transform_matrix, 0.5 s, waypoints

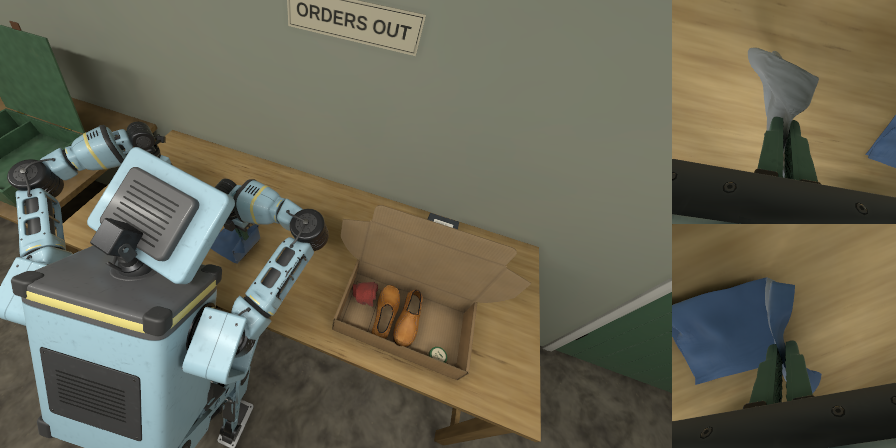R 454 -91 107, -3 -14 -99, -26 -96 14, 6. L 568 272 159, -1 0 -100, -12 -99 0, 4. Base. Camera -126 -517 1071, 60 10 -79, 24 -97 6
right matrix: 0.966 -0.258 -0.029 0.454 -0.259 -0.956 -0.139 -0.091 0.008 0.142 -0.990 0.107; gripper: 0.006
left matrix: 0.993 -0.118 -0.006 0.568 -0.118 -0.993 0.002 0.272 -0.006 -0.001 -1.000 0.159; gripper: 0.004
base: 0.000 0.000 0.000

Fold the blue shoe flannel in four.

right matrix: 0.966 -0.258 -0.031 0.451 -0.260 -0.955 -0.141 -0.092 0.007 0.144 -0.990 0.107; gripper: 0.005
left matrix: 0.992 -0.123 -0.006 0.567 -0.123 -0.992 0.001 0.269 -0.006 0.000 -1.000 0.159
base: 0.003 0.001 0.005
